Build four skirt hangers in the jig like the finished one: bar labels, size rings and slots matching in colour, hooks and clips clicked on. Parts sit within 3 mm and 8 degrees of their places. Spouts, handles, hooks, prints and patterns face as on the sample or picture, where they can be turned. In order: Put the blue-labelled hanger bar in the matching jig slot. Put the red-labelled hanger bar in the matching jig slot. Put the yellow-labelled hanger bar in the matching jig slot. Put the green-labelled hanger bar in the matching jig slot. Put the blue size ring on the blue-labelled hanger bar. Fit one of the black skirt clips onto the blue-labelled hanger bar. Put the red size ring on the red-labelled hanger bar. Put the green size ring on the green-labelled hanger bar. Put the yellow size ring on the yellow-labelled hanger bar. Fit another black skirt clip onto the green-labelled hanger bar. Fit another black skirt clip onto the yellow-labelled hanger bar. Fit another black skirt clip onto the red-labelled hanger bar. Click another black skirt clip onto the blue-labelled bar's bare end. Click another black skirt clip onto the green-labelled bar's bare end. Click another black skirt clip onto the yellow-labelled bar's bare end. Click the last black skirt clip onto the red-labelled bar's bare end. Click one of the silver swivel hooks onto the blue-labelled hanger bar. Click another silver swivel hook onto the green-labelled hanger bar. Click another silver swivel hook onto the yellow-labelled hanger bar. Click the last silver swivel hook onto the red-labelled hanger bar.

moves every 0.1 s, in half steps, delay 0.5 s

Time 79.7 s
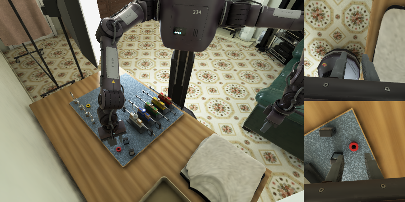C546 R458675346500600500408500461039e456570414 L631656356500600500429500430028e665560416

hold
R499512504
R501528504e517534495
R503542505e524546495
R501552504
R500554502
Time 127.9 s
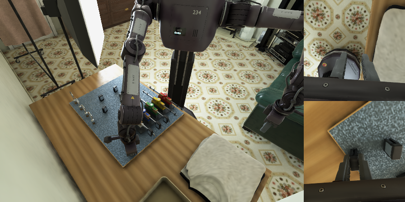C546 R476687340500600500470500595014e480588410 L631656356500600500429500430028e665560416

R500496510
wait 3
R500486510
R501472513500498500500
R506454518500492500500
R515442526500482500500
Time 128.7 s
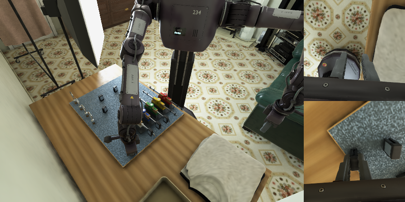C546 R476687341500600500470500595014e479588410 L631656356500600500429500430028e665560416

R524442532500472502500
R533452538500466502500
R535464540500464500500
R533470538500464500500
R533476538500464500500e487474503
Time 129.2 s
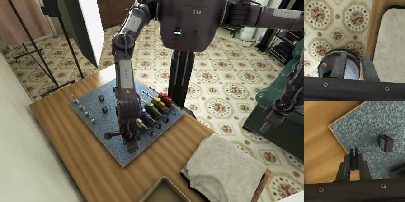C546 R477680343499600500466500594014e470583411 L631656356500600500429500430028e665560416

R533478538500464500500e489476506
R533480538500464502500
R533484538500464502500
R531486535498464500500
R531486537498464500500
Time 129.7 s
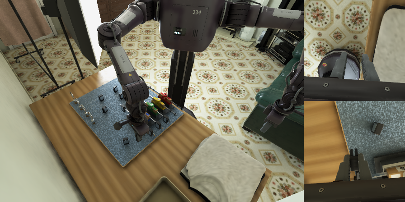C546 R487668353498600499434500575014e455572415 L631656356500600500429500430028e665560416

R533488538498464500500
R533488536498464500500
R531490535500464502500
R533492538500464502500
R533492538498464500500
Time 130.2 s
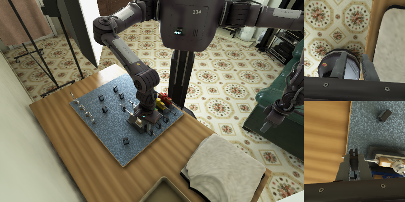C546 R496664363498600496412500548014e452568417 L631656356500600500429500430028e665560416

R531492535498464500500
R531494537498464500500
R533496538498464500500
R533498538498464500500
R533498536498464500500
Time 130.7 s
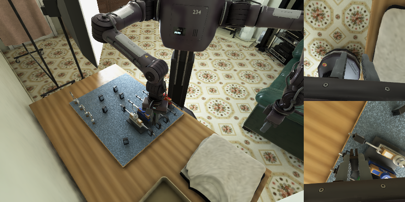C546 R506662372499600494401500514014e451566417 L631656356500600500429500430028e665560416

R533500536498464498500e514494493
R533502538500464498500
R533502538498464500500
R533504538498464500500
R533508538498464498500
